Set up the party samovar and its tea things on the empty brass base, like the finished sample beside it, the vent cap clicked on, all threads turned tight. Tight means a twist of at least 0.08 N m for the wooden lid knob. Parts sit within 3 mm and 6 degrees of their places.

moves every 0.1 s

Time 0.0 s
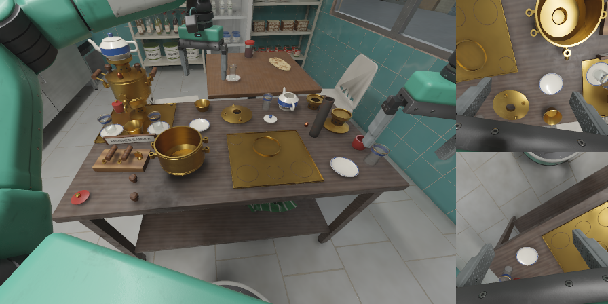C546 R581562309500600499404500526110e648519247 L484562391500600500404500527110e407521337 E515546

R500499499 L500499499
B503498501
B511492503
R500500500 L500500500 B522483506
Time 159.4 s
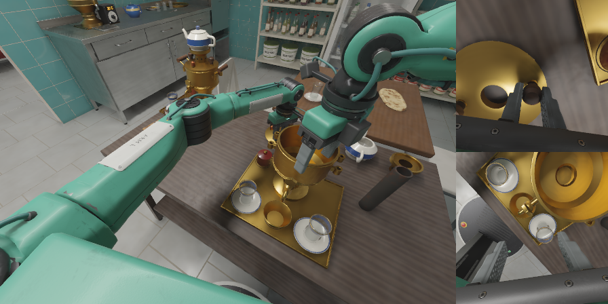C546 R544573312499600500586501552070e628508272 L555631396502600500405501469024e476569343 E515546

L499499499500554500500
L499499499500554501500
L499499499500555501500
L499499499500555500500e507499498
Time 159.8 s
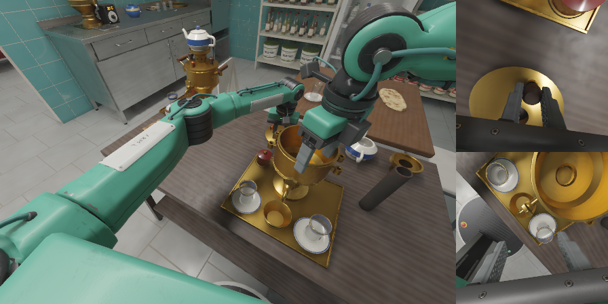C546 R544573312499600500586501552070e628508272 L555631396501600499413501549024e477569343 E515546

L498499498500555500500
L498499499500554501500
L499499499500555501500
L499499499500555500500e505498498
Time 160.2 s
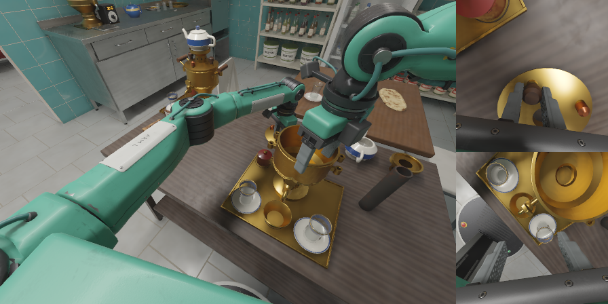C546 R544573312499600500586501552070e628508272 L555631396499600499478501597024e478569343 E515546

L499499499500555500500
L499499499500554500500
L499499499500554500500
L499499499500555501500e504499498
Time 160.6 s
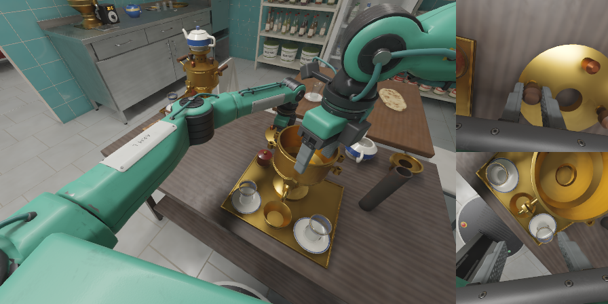C546 R544573312499600500586501552070e628508272 L555631396499600500557501582024e478568343 E515546

L499499499500555501500
L499499499500554501500
L498499499499555501500
L499499499499555501500e504499498
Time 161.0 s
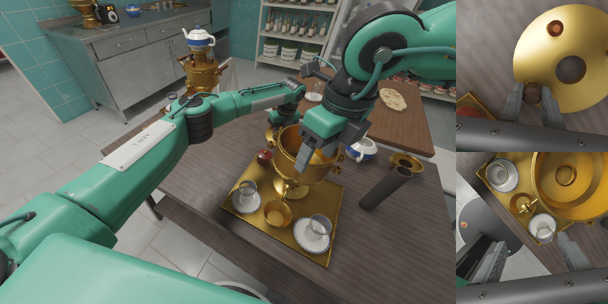C546 R544573312499600500586501552070e628508272 L555631396499600501599501513024e478568343 E515546

L499499499499554501500
L499499499500551501513
L499499499500532500500
L499499499500511500500
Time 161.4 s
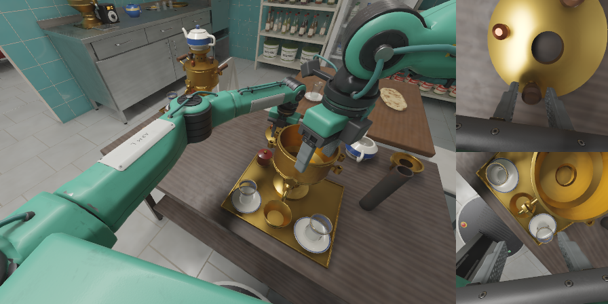C546 R544573312499600500586501552070e628508272 L555630396500600502585501447037e477567343 E515546

hold
hold
hold
L498499499500496500500
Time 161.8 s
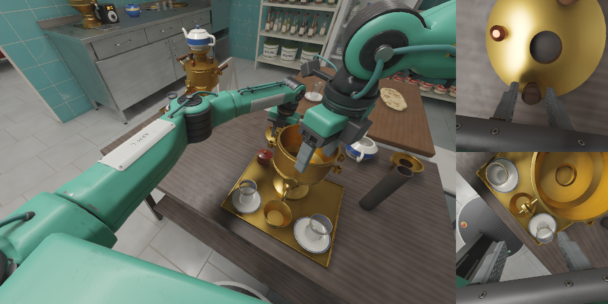C546 R544573312499600500586501552070e628508272 L555630396499600502585502447037e477567343 E515546

L498499499500477500500e505499498
L499499499500456500500
L499499498500447500500
L499500498500446500500e506501497
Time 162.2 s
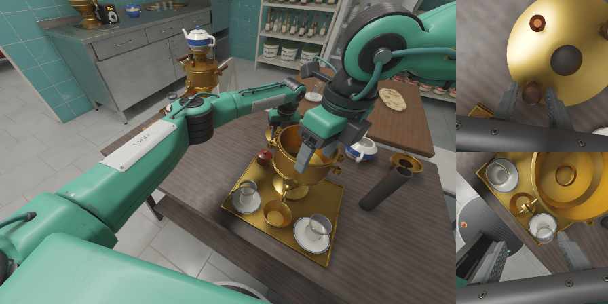C546 R544573312499600500586501552070e628508272 L555631395498600501600501509037e478568343 E515546

L498499500501445499500
L499498499501445499500
L498499498500446500500
L499499498500446500500e507501498
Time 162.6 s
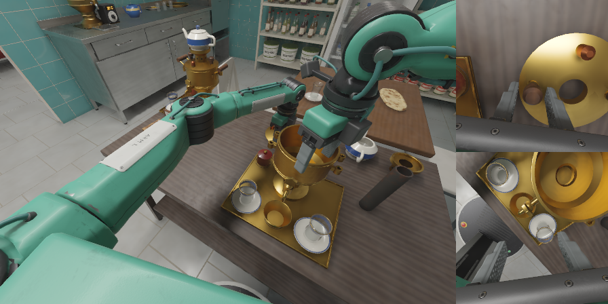C546 R544573312499600500586501552070e628508272 L555631395499600500561501579037e478568343 E515546

L499499499500445500500
L499498499501445499500
L499499499501446499500e501500500
L498499500500445500500
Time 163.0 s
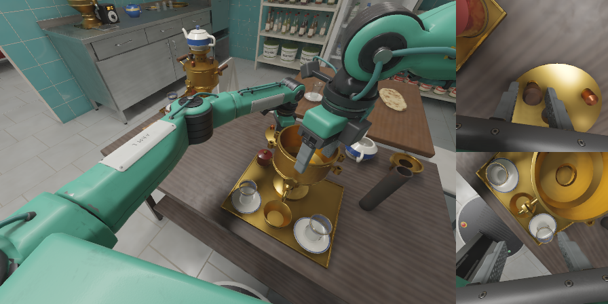C546 R544573312499600500586501552070e628508272 L555631396500600500482500598037e478568343 E515546

L499498499500445500500
L500499498500445500500
L499499499501445500500e503499499
L499499499501446500500
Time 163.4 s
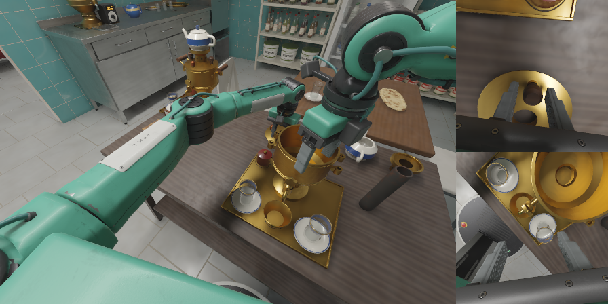C546 R544573312499600500586501552070e628508272 L555631396500600500415500553037e478568343 E515546

L498498499501446499500
L498499499500445499500
L499499499500445500500e504501498
L500499498500445500500
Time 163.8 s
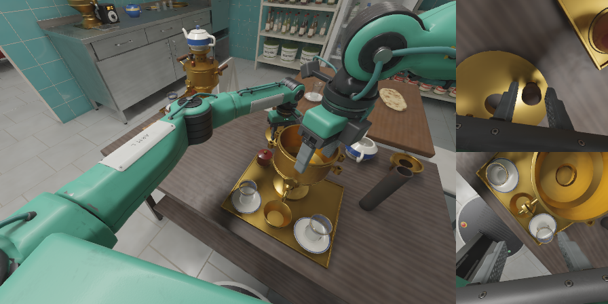C546 R544573312499600500586501552070e628508272 L555631395500600500404500473037e477568343 E515546

L499498499501445500500
L498499499501446500500e503501499
L499499499500445500500
L499499499500445499500
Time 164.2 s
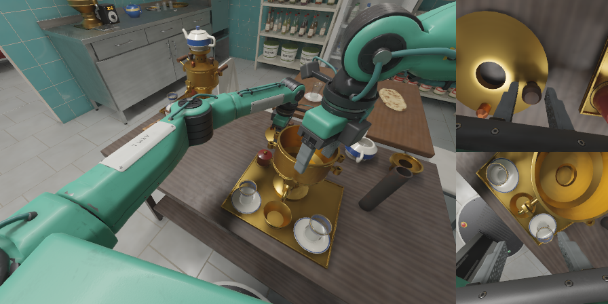C546 R544573312499600500586501552070e628508272 L555631396500600500456500410037e477569343 E515546

L499499499501445500500e502501498
L499499499500450500475
L499499499500469500500
L499499499500489500500
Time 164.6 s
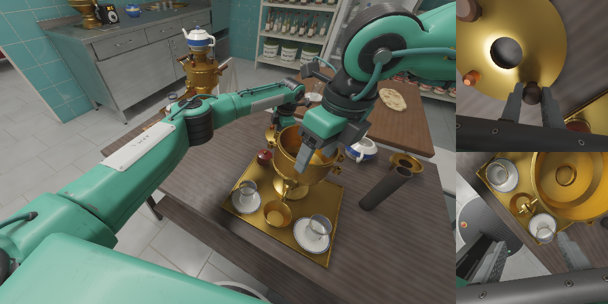C546 R544573312499600500586501552070e628508272 L555631396500600500513500401024e478569343 E515546

hold
hold
hold
L498499499500523500500
L498499499500546500500e502499499
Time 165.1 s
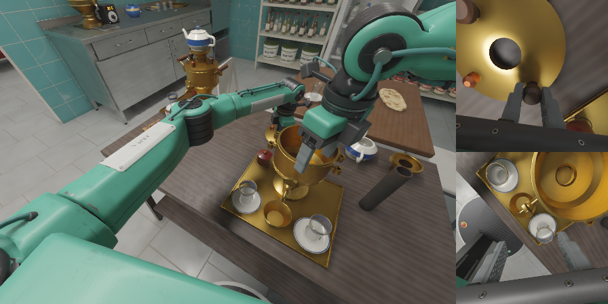C546 R544573312499600500586501552070e628508272 L555631396500600500499500400024e477570343 E515546

L499499499500554500500
L499499499500555500500
L499499499500555500500
L499499499500552500500e503499499
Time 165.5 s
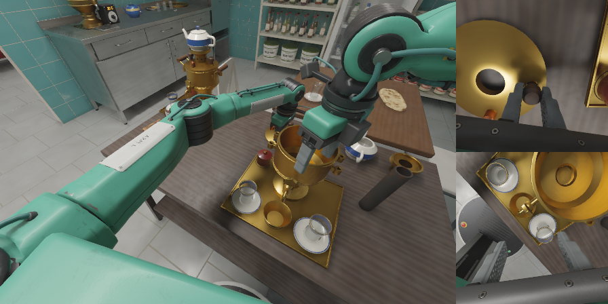C546 R544573312499600500586501552070e628508272 L555631396500600500426500433024e477570343 E515546

L499499499500539500500
L499499499500525500500
L499499499500519500500
L499499499500518500500
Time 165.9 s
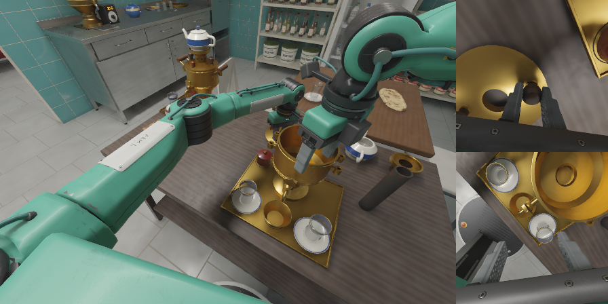C546 R544573312499600500586501552070e628508272 L555631396500600501404500473024e477569343 E515546

L499499499500518500500
L499499499500521500500
L499499499500534500500e504498499
L499499499500547501500
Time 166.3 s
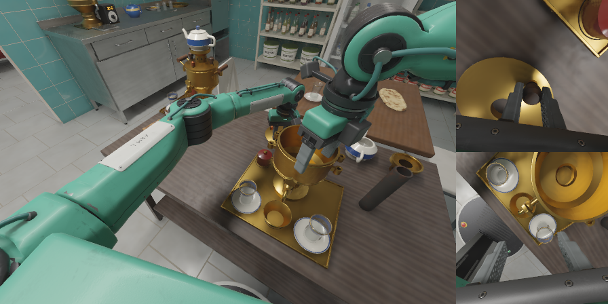C546 R544573312499600500586501552070e628508272 L555631396500600501401500511024e477569343 E515546

L499499499500553501500
L499499499500554501500
L499499499500555501500e506499498
L499499499500555501500
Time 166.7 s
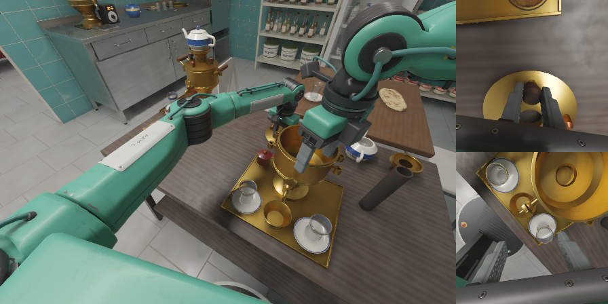C546 R544573312499600500586501552070e628508272 L555631396500600500440500580024e477568343 E515546

L499499499500555501500
L499499499500555500500e504499499
L499499499500554500500
L499499499500554500500
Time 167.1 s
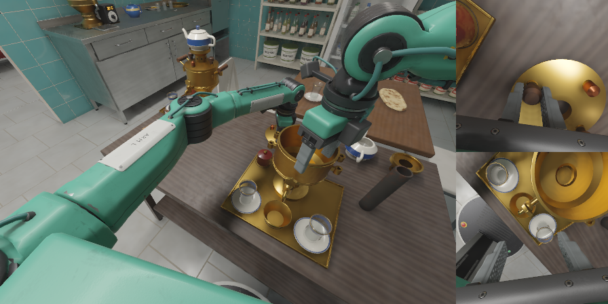C546 R544573312499600500586501552070e628508272 L555631396500600500519500598024e477568343 E515546

L499499499500555500500
L499499499500555501500e504499497
L499499499500555501500
L499499499500555500500
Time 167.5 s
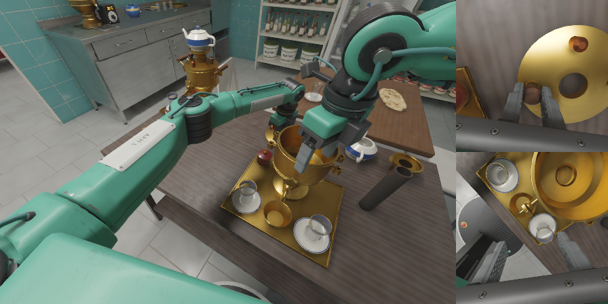C546 R544573312499600500586501552070e628508272 L555631396500600501585500552024e477568343 E515546

L499499499500555500500
L498499499500554501500e506499499
L498499499500555501500
L499499499500551501514
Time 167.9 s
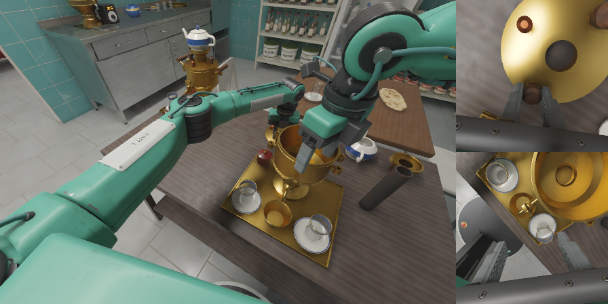C546 R544573312499600500586501552070e628508272 L555631396500600501596500472024e477568343 E515546

L499499498500531500500
L499499498500511500500
hold
hold
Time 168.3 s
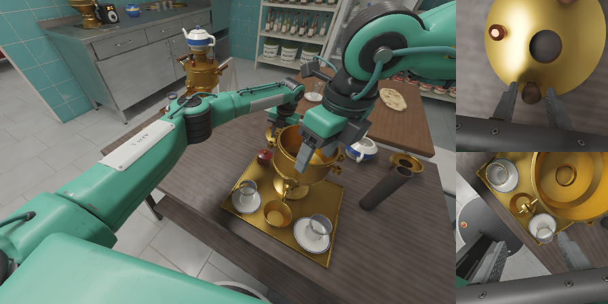C546 R544573312499600500586501552070e628508272 L555631396500600501584500446038e477568343 E515546

hold
L499499499500496500500
L499499499500477500500e504497498
L498499499500456500500
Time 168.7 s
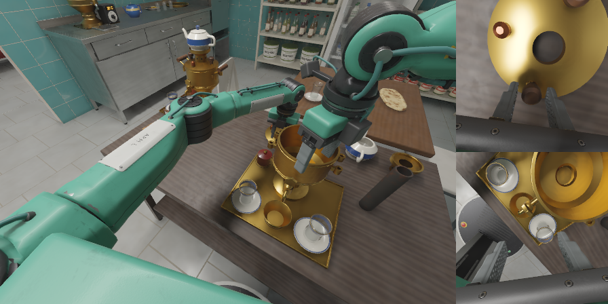C546 R544573312499600500586501552070e628508272 L555631395500600500591500459038e477567343 E515546

L499498499500447500500
L499499499500446500500
L499499499500445500500
L499499499501445500500e503500498
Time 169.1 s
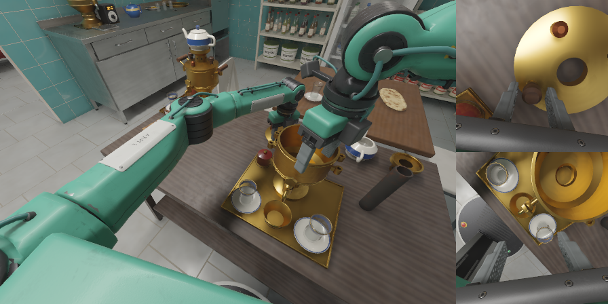C546 R544573312499600500586501552070e628508272 L555631396500600500592500539038e477568343 E515546

L498499499501445500500
L498498499500446500500
L499499499500446499500e504501499
L499499499501446500500
